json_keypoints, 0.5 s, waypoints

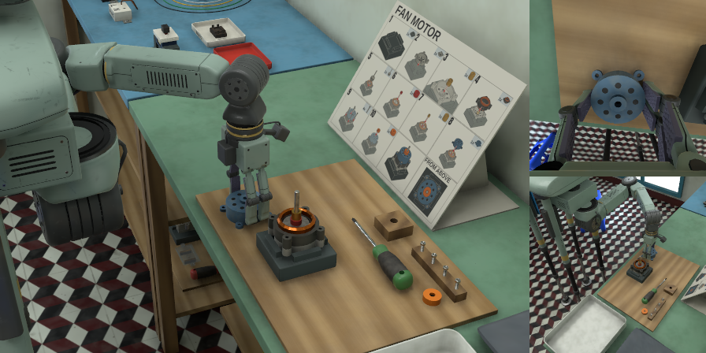R 538 148 35, 0 0 -100, 14 -99 0, 70. Base. Camera 122 -944 864, 32 77 -55, 92 -38 0
{"arm": {"points": [538.4, 147.5, 154.6, 532.0, 192.3, 34.6, 544.5, 102.7, 34.6]}, "base": [0.0, 0.0, 0.000]}

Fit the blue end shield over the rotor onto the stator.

{"arm": {"points": [538.4, 147.4, 172.2, 532.7, 187.5, 52.2, 543.9, 107.5, 52.1]}, "base": [0.1, 0.0, 0.000]}
